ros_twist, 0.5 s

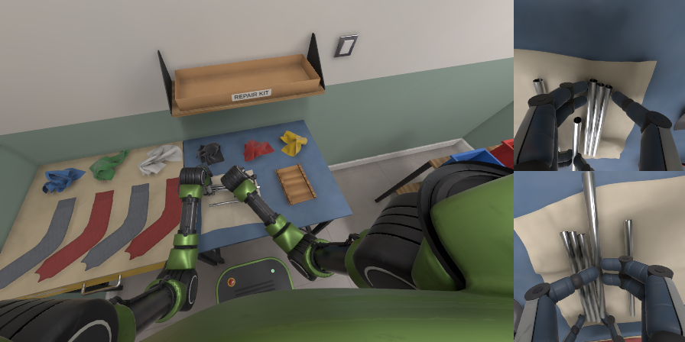R 497 -24 811, 0 0 -100, -99 14 0, 2, tips 0 -10 129, 12 10 130, -12 10 131. L 543 108 800, -1 -8 -100, 100 -6 -1, 34, tips 0 26 145, 12 -25 147, -12 -25 147. Base. Camera 100 -16 1604, 51 -12 -85, -23 -97 0

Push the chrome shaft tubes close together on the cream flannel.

right_twist: {linear: {x: 0.045, y: 0.002, z: -0.001}, angular: {x: 0.00, y: 0.01, z: 0.06}}
right_gripper: {position: 0.000}
right_thumb: {thumb_x: 0.000, thumb_y: 0.000, thumb_z: 0.000}
right_index: {index_x: 0.000, index_y: 0.000, index_z: 0.000}
right_middle: {middle_x: 0.000, middle_y: -0.002, middle_z: -0.003}
left_twist: {linear: {x: 0.000, y: 0.000, z: 0.000}, angular: {x: 0.00, y: 0.00, z: 0.00}}
left_gripper: {position: 0.035}
left_thumb: {thumb_x: 0.000, thumb_y: 0.000, thumb_z: 0.000}
left_index: {index_x: 0.000, index_y: 0.000, index_z: 0.000}
left_middle: {middle_x: 0.000, middle_y: 0.000, middle_z: 0.000}
cmd_vel: {linear: {x: 0.000, y: 0.000}, angular: {z: 0.000}}
